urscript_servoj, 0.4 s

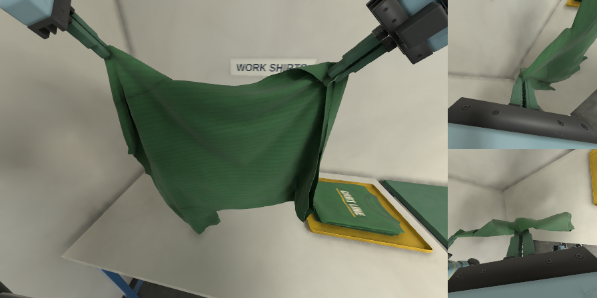R joints 111 35 -44 89 -82 101 -114, 455 -156 641, 39 55 -74, 7 -82 -57, 4. L joints 126 53 -58 93 85 -106 -36, 449 338 681, 71 -9 -70, -69 -30 -66, 3. Torso joints 517. Base. Head 9 31. Camera 101 14 664, 84 13 -52, 15 -99 0
servoj([1.9381, 0.6099, -0.7733, 1.5534, -1.4269, 1.7550, -1.9910]) # right
rq_move(245) # right
servoj([2.2078, 0.9253, -1.0137, 1.6199, 1.4867, -1.8493, -0.6240]) # left
rq_move(247) # left
set_torso([0.517])
set_base([0.000, 0.000, 0.0000])
set_head([0.1518, 0.5492])

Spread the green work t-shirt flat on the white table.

servoj([1.9654, 0.6206, -0.8168, 1.5288, -1.3706, 1.7648, -2.2745]) # right
rq_move(244) # right
servoj([2.2706, 0.9412, -1.1002, 1.6241, 1.5164, -1.8398, -0.5722]) # left
rq_move(245) # left
set_torso([0.518])
set_head([0.1518, 0.5506])
